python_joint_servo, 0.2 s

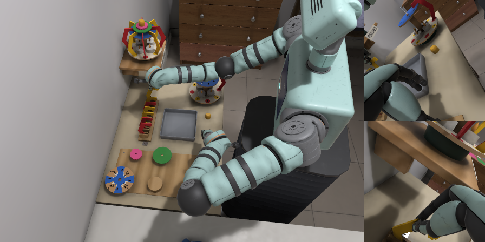R joints 55 0 -18 52 20 -120 151, 612 -144 123, 25 4 -97, 15 -99 0, 0, tips 12 33 105, 14 45 106, 4 35 55. L joints 67 55 -103 132 29 -50 75, 290 77 90, 0 0 -100, -50 87 0, 65, tips 13 0 105, 18 -78 106, 4 -78 105. Torso joints 315. Base. Camera 243 674 1082, 15 -56 -81, -97 -25 0
right.servo_j([0.953, 0.007, -0.307, 0.912, 0.356, -2.086, 2.636])
right.gripper.move(0.000)
right.move_thumb(0.012, 0.033, 0.105)
right.move_index(0.014, 0.045, 0.106)
right.move_middle(0.004, 0.035, 0.055)
left.servo_j([1.166, 0.957, -1.798, 2.307, 0.510, -0.870, 1.315])
left.gripper.move(0.065)
left.move_thumb(0.013, 0.000, 0.105)
left.move_index(0.018, -0.078, 0.106)
left.move_middle(0.004, -0.078, 0.105)
torso.move(0.315)
base.move(0.000, 0.000, 0.000)

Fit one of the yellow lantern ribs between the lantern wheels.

right.servo_j([0.954, -0.003, -0.270, 0.967, 0.362, -2.157, 2.632])
right.move_thumb(0.013, 0.041, 0.103)
right.move_index(0.015, 0.037, 0.103)
right.move_middle(0.004, 0.034, 0.055)
